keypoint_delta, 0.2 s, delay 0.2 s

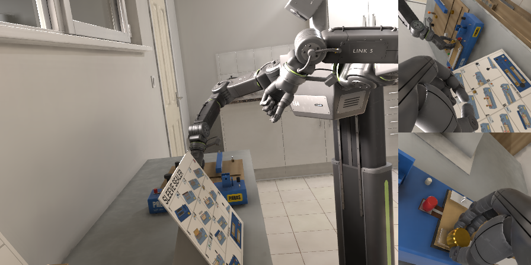R -52 450 1409, 0 100 2, -32 2 -95, 16, tips 11 24 104, 20 54 105, 5 53 105, -8 34 48, -18 34 44. L 162 167 919, -53 82 -22, 9 -21 -97, 0, tips 15 -31 91, 16 -48 92, 6 -37 62, -8 -34 56, -18 -33 50. Base. Camera 535, -2 18 98, 99 13 0

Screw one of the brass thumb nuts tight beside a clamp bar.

R500500502508500470492499521t504514496i499493498m500494498r499501499l500501499 L500500501499500499499500499t500500500i500500500m500500500r500500500l500500500 B500500500
